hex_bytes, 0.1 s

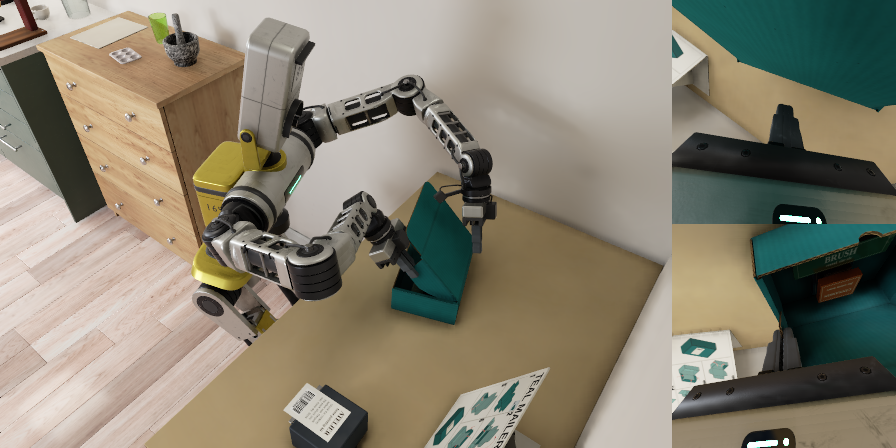R 153 941 855, 60 77 -21, 37 -3 93, 2. L 314 934 922, 7 90 -42, 38 37 85, 0. Base. Camera 1082, -2 68 74, 100 3 0

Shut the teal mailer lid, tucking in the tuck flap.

800800800800800800FFF82D82D8D28238247F5FFC800800800
